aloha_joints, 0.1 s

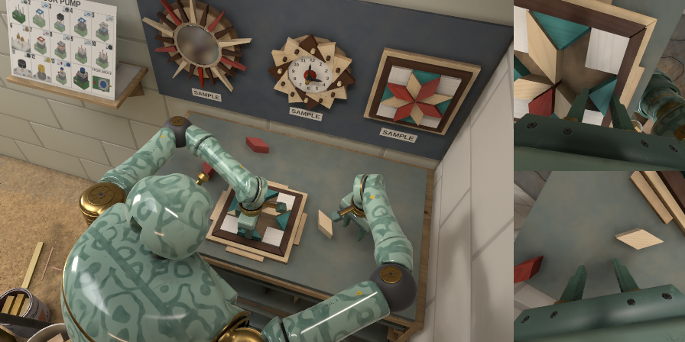R joints 113 28 -114 78 -101 90 -152, 578 -183 112, 0 0 -100, 16 99 0, 47. L joints 94 23 -93 117 118 -107 64, 386 51 76, 0 1 -100, -90 -44 0, 37. Torso joints 288. Base. Camera -41 -374 1136, 45 42 -79, 70 -72 1
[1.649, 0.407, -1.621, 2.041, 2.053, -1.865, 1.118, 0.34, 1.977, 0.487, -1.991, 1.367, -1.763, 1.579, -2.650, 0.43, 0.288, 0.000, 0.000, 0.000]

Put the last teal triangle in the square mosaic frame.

[1.624, 0.406, -1.630, 2.038, 2.019, -1.855, 1.114, 0.01, 1.977, 0.487, -1.991, 1.367, -1.763, 1.579, -2.650, 0.43, 0.288, 0.000, 0.000, 0.000]
